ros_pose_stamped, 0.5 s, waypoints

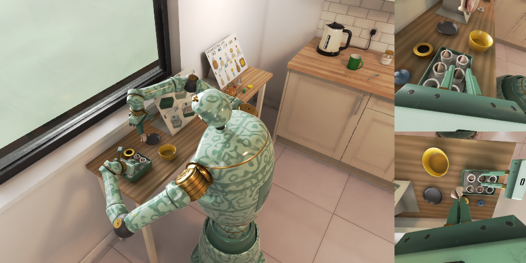R 547 13 1012, 1 1 -100, -19 98 1, 4. L 521 110 875, 4 -82 -58, -100 -4 -1, 26. Base. Camera -282 815 1983, 39 -64 -66, -85 -52 0
right_pose: {position: {x: 0.5470, y: 0.0131, z: 1.0118}, orientation: {x: -0.097, y: 0.995, z: 0.005, w: 0.005}}
right_gripper: {position: 0.0038}
left_pose: {position: {x: 0.5206, y: 0.1097, z: 0.8754}, orientation: {x: 0.640, y: -0.614, z: 0.335, w: 0.316}}
left_gripper: {position: 0.0261}
base: {forward: 0.0000, left: 0.0000, turn_left: 0.000}

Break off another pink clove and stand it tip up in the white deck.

right_pose: {position: {x: 0.5464, y: 0.0126, z: 1.0116}, orientation: {x: 0.162, y: 0.987, z: 0.007, w: 0.005}}
right_gripper: {position: 0.0002}
left_pose: {position: {x: 0.5246, y: 0.1016, z: 0.9434}, orientation: {x: 0.626, y: -0.600, z: 0.364, w: 0.341}}
